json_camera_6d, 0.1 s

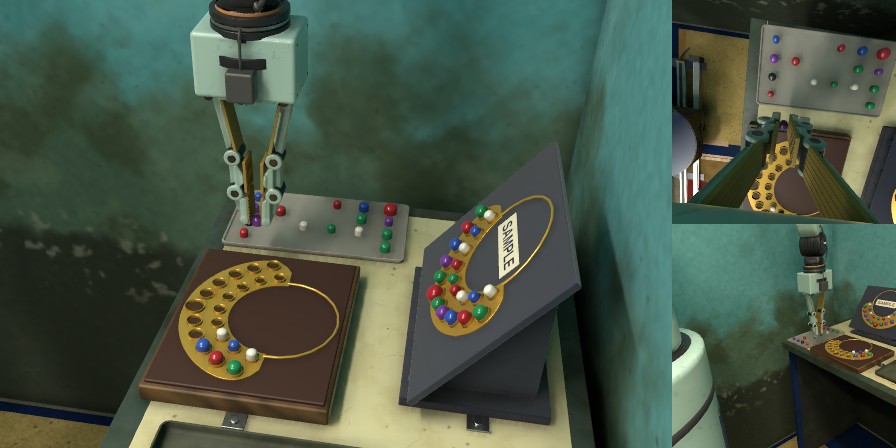R -100 -26 1036, -2 83 56, 99 10 -11, 13. Camera 639, 3 -83 -55
{"arm": {"position": [-0.100, -0.026, 1.036], "rotation": [0.153, -0.554, 0.819, 0.988, 0.103, -0.115], "gripper": 0.013}}

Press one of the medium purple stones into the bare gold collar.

{"arm": {"position": [-0.114, 0.000, 0.994], "rotation": [0.152, -0.543, 0.826, 0.988, 0.110, -0.110], "gripper": 0.000}}
